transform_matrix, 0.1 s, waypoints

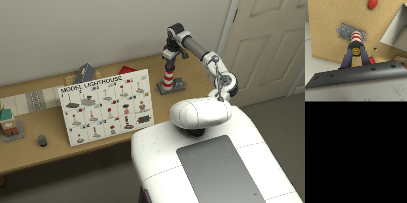R 769 -198 184, 0 0 -100, -54 84 0, 24. Base. Camera -363 426 1548, 55 -27 -79, -35 -94 7
matrix: -0.845 -0.535 -0.003 0.769 -0.535 0.845 0.002 -0.198 0.001 0.003 -1.000 0.184; gripper: 0.024
base: 0.000 0.000 0.000

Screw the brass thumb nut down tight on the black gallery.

matrix: -0.835 -0.551 -0.007 0.769 -0.551 0.835 0.006 -0.198 0.002 0.008 -1.000 0.183; gripper: 0.037
